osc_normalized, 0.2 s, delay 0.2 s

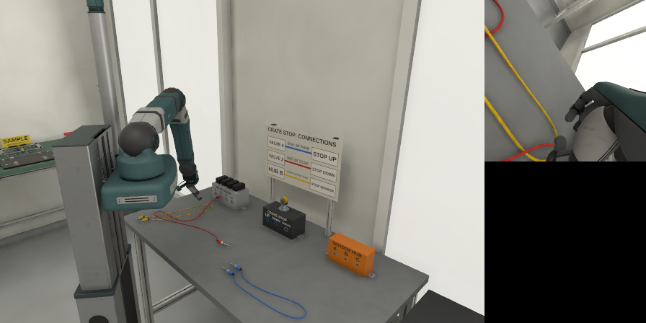R 201 567 882, 42 3 -91, -33 94 -12, 15, tips 17 26 106, 17 68 107, 6 43 74. Base. Camera 276 -1020 1625, 9 94 -33, 100 -10 -1

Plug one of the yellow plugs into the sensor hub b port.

[-0.268, -0.128, -0.009, 0.064, 0.224, -0.202, 0.68, 0.000, 0.000, 0.000, 0.000, 0.000, 0.000, 0.000, 0.000, 0.000, 0.000, 0.000, 0.000]
